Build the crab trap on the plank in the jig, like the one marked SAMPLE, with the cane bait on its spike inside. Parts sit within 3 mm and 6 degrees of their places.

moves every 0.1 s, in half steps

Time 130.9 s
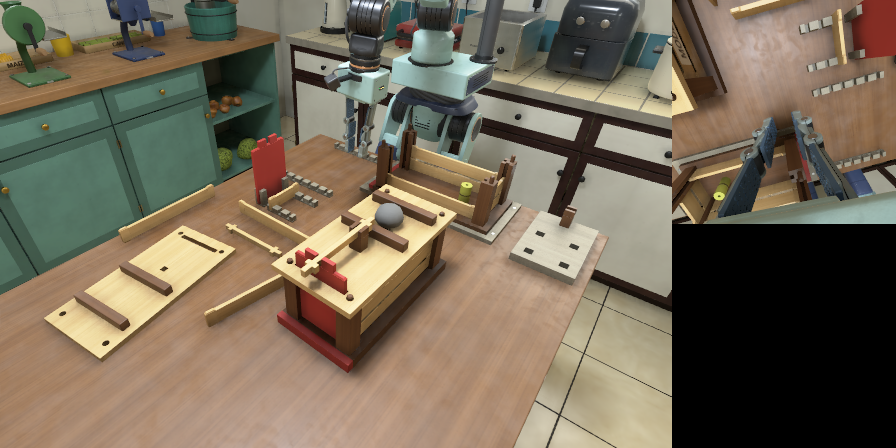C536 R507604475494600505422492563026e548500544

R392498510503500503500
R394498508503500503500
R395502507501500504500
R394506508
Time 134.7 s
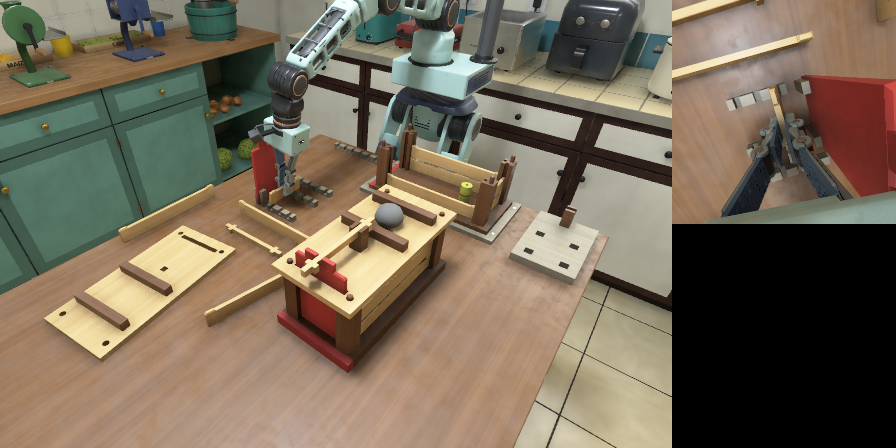C536 R465634480490599507423487563007e524533539

R531434495
R557432492
R584444488501500499500
R601462489500500497500
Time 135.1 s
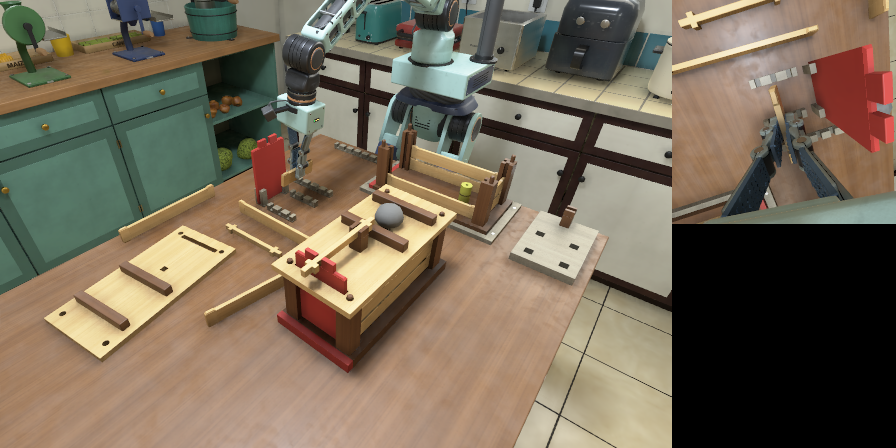C536 R477621478490599507423488563007e532519540

R606474492
R608476490499500496500
R609478489
R608480490500500497500
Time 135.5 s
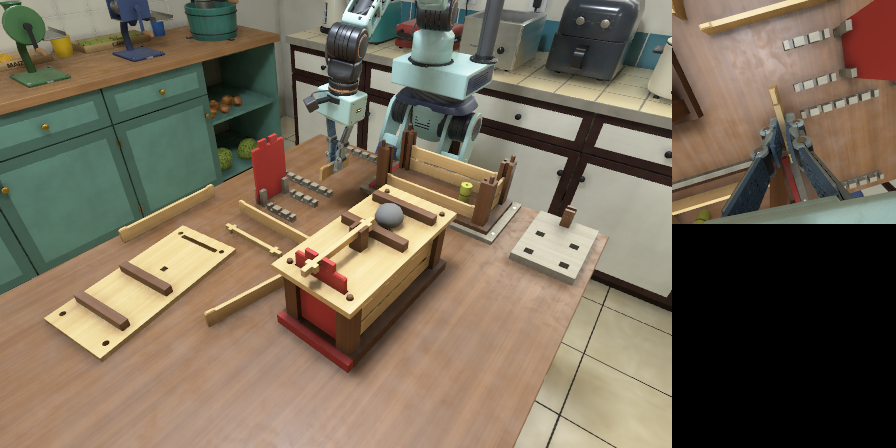C536 R501616476491599506423490563007e544506541

R608480490499500496500
R610478490
R608480490499500496500
R609480489499500496500
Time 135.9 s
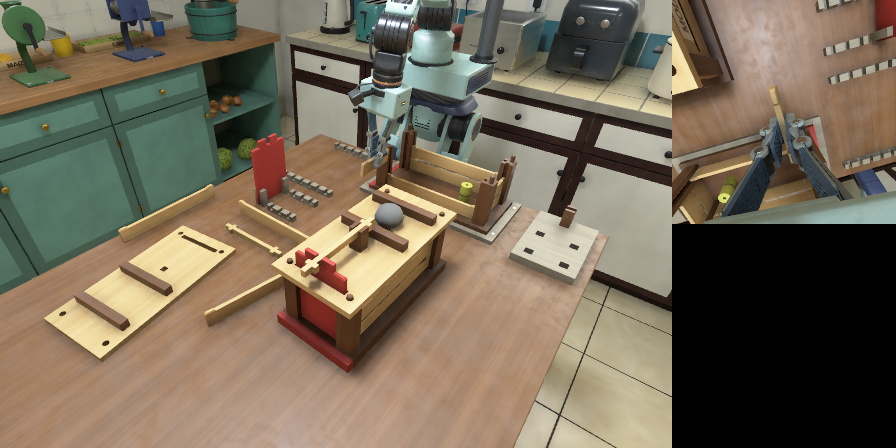C536 R522612474493600504423492563007e555498543

R608480490499500496500
R610478490499500496500
R609478489
R609480489499500496500
